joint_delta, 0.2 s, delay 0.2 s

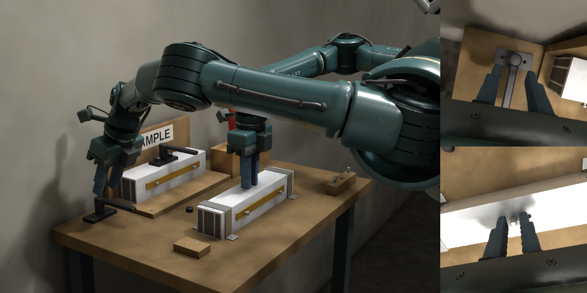R joints 94 15 -99 93 -86 82 -103, 438 -2 72, 0 0 -100, 1 -100 0, 18. L joints 103 24 -123 64 -81 54 41, 663 202 77, 37 1 -93, 2 -100 0, 34. Torso joints 369. Base. Camera -158 971 497, 54 -79 -29, -82 -57 0

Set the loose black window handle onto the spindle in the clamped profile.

R527513518517523525532500 L479493498487493484502500 B500500500
